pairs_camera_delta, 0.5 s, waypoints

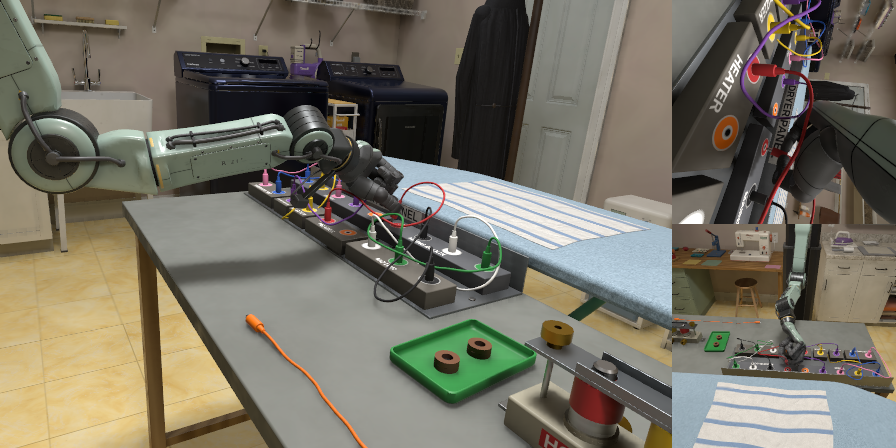R 122 -30 954, 78 58 21, -1 -33 94, 0, tips 22 41 128, 25 66 131, 8 54 75, -13 52 67. Base. Camera 329, 6 -95 -31

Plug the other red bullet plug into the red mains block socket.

position x=+4 y=-2 z=+8 rotation rx=-0.3 ry=+2.8 rz=-10.1 thumb thumb_x=+1 thumb_y=+9 thumb_z=-4 index index_x=+2 index_y=-9 index_z=-5 middle middle_x=+0 middle_y=+0 middle_z=+1 ring ring_x=+0 ring_y=+0 ring_z=+1 | base forward=+0 left=+0 turn_left=+0.0
